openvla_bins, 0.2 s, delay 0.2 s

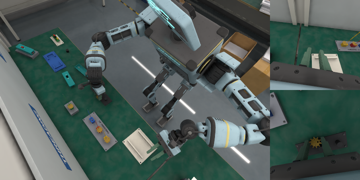R -228 36 992, -11 58 81, -61 -68 40, 35. L 76 298 741, -74 63 23, -50 -75 44, 24. Base. Camera 1702, 6 -53 -85

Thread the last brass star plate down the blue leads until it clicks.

131 121 135 129 130 127 0 128 128 128 128 128 128 55 128 128 128
